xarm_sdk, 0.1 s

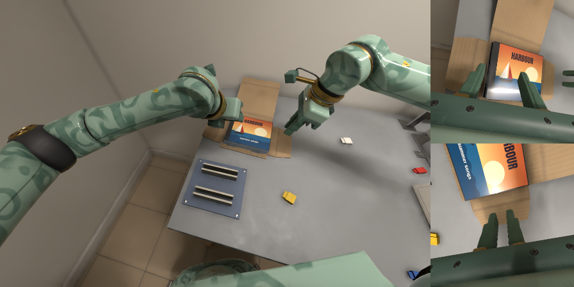R 477 -278 68, 11 21 -97, 89 -45 0, 16. L 534 -110 81, 42 -47 -77, -47 -84 26, 55. Base. Head -9 53. Camera 190 -12 428, 59 -9 -80, -15 -99 0
right.set_servo_cartesian([476.8, -278.3, 68.1, 180.0, -13.4, 63.0])
right.set_gripper_position(122)
left.set_servo_cartesian([534.1, -110.0, 81.2, 161.7, -35.4, -18.5])
left.set_gripper_position(426)
base.move(0.0, 0.0, 0.0)
head.move(-8.6, 53.4)

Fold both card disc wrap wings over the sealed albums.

right.set_servo_cartesian([465.2, -302.3, 60.9, 180.2, -8.3, 61.6])
left.set_servo_cartesian([551.6, -78.0, 73.2, 160.0, -34.3, -16.8])
left.set_gripper_position(395)
